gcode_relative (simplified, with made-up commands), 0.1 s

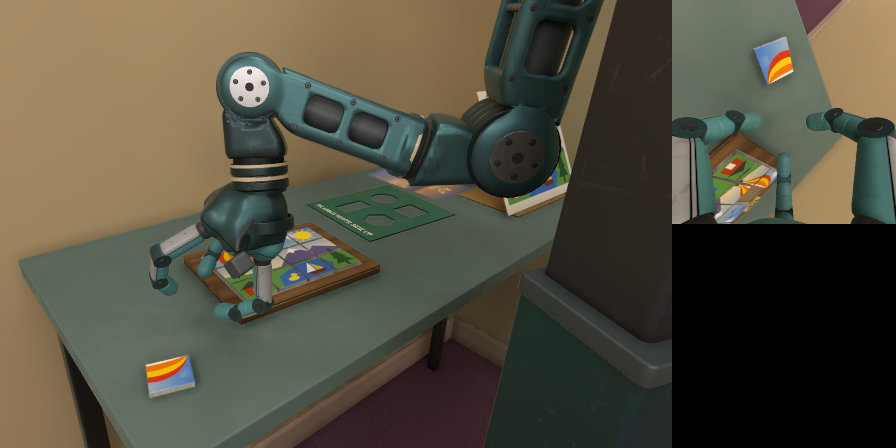R 190 337 67, 23 48 -85, 64 58 50, 56, tips 0 -37 142, 32 18 142, -31 18 142. Base. Camera -304 357 376, 85 -33 -42, -34 -94 4

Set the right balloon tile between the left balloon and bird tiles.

G91 G1 X-10.9 Y12.4 Z-2.1 A-0.8 B3.4 C-1.7 S56.3
